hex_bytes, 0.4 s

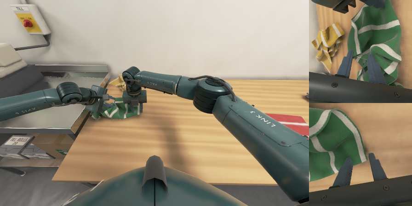R -94 428 400, -1 100 1, 100 1 7, 35. L -228 382 417, 30 74 60, -28 67 -69, 30. Base. Head 0 43. Camera 1281, 0 68 73, 100 0 0

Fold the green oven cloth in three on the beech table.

8057F38A58037DC7E2ADB80281C8A78918698FFB94800800800800800
